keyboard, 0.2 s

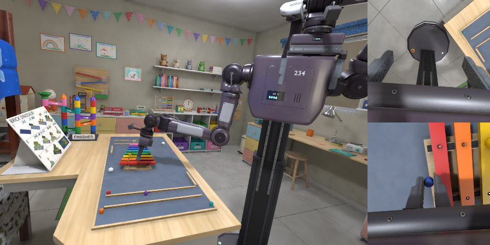R -204 393 893, -25 97 -4, -16 0 99, 15. L 333 -39 505, 0 100 0, -90 0 43, 110. Base. Camera 484, 2 20 98, 100 -10 0

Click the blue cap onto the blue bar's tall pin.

R> a23 r1 w54 e8 x14
